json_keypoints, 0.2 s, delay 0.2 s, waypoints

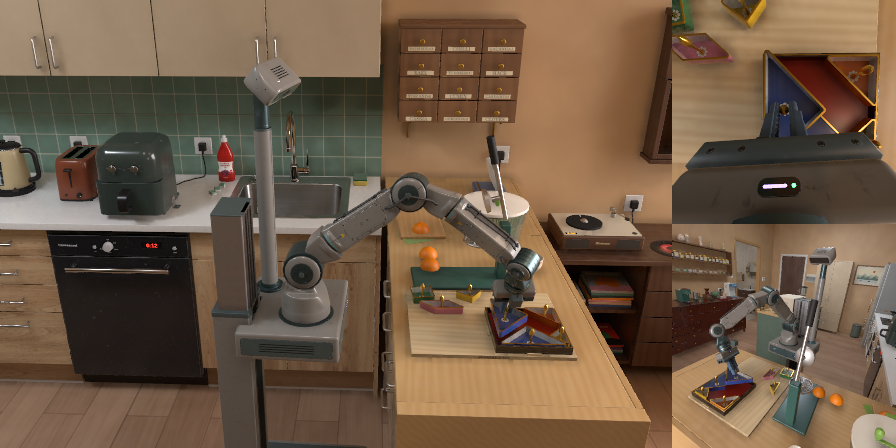R 647 5 94, -5 46 -89, 99 13 1, 13. Base. Camera 319 -1724 1108, -9 91 -40, 100 9 -1
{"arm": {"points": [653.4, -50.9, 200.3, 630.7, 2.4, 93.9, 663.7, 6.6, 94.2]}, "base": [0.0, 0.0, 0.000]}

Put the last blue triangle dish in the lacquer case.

{"arm": {"points": [652.8, -50.7, 197.5, 636.9, 3.4, 91.2, 656.8, 5.9, 91.3]}, "base": [0.1, 0.0, 0.000]}
